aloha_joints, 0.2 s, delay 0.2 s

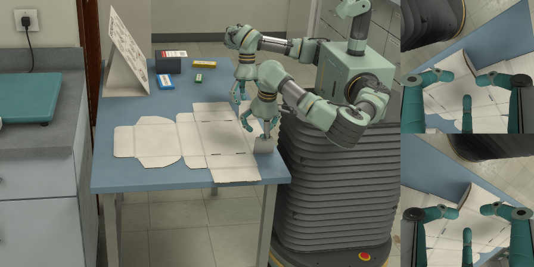R joints 96 19 -72 108 -119 118 142, 417 1 75, 1 20 -98, 1 98 20, 46, tips 0 -25 130, 29 17 135, -29 17 135. L joints 104 56 -82 114 -108 115 113, 421 235 74, 0 -19 -98, 1 98 -19, 46, tips 0 25 129, 30 -17 135, -30 -17 135. Torso joints 150. Base. Camera 852 1620 867, -14 -86 -49, -99 15 3
[1.807, 0.969, -1.438, 1.994, -1.883, 2.010, 1.970, 0.32, 0.000, 0.025, 0.129, 0.030, -0.017, 0.135, -0.030, -0.017, 0.135, 1.669, 0.337, -1.252, 1.891, -2.074, 2.060, 2.486, 0.32, 0.000, -0.025, 0.130, 0.029, 0.017, 0.135, -0.029, 0.017, 0.135, 0.150, 0.000, 0.000, 0.000]

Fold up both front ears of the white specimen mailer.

[1.651, 0.971, -1.289, 2.018, -1.741, 1.799, 2.100, 0.34, 0.000, 0.029, 0.134, 0.029, -0.017, 0.135, -0.029, -0.017, 0.135, 1.531, 0.303, -1.132, 1.912, -2.101, 1.910, 2.587, 0.34, 0.000, -0.030, 0.135, 0.029, 0.017, 0.134, -0.029, 0.017, 0.134, 0.150, 0.000, 0.000, 0.000]
